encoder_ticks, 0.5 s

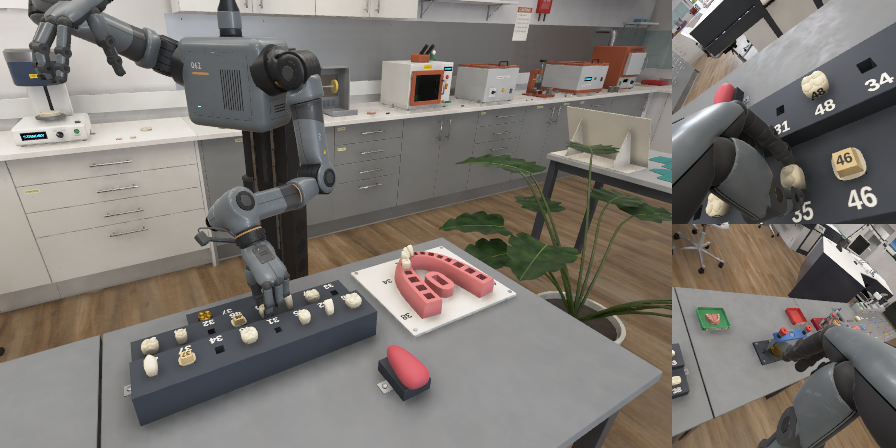R joints 106 40 -63 85 -104 94 -114, 535 67 513, 0 0 -100, 100 0 0, 96, tips 17 -13 122, 29 106 123, 6 107 125, -18 107 121. L joints -2 13 -10 100 -23 -89 79, 483 366 55, -1 0 -100, -35 -94 0, 10, tips 16 -27 124, 25 -62 126, 6 -44 75, -13 -40 66. Torso joints 802. Base. Camera 1012 770 571, -82 -37 -44, -42 91 1
3257,2506,1332,3011,859,3116,746,96,17,-13,122,29,106,123,6,107,125,-18,107,121,2026,2201,1936,3190,1783,1031,2943,10,16,-27,124,25,-62,126,6,-44,75,-13,-40,66,802,0,0,2048

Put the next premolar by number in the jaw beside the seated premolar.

3258,2506,1332,3010,859,3116,746,96,17,-13,122,29,106,124,6,107,125,-18,107,121,2032,2200,1943,3218,1786,1001,2924,0,18,-40,120,24,-50,121,6,-44,69,-13,-40,61,802,0,0,2048
